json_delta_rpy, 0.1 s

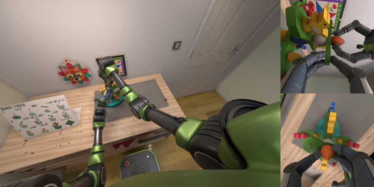R 695 101 269, 0 0 -100, -76 -65 0, 21, tips 0 -20 144, 12 19 145, -12 17 146. L 638 92 241, 84 -54 1, -1 0 100, 7, tips 0 14 145, 12 -10 147, -12 -11 146. Base. Camera 104 -18 842, 58 -16 -80, -26 -97 0

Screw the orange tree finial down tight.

{"right": {"position": {"x": 0.1, "y": -0.4, "z": 1.4}, "grip": 0.05, "thumb": {"thumb_x": 0.0, "thumb_y": -3.8, "thumb_z": 2.3}, "index": {"index_x": 0.0, "index_y": 2.5, "index_z": 1.0}, "middle": {"middle_x": 0.0, "middle_y": 3.3, "middle_z": 1.9}}, "left": {"position": {"x": 0.3, "y": -0.2, "z": 0.2}, "rotation": {"roll": 0.1, "pitch": -0.1, "yaw": 0.2}, "grip": 0.00}}
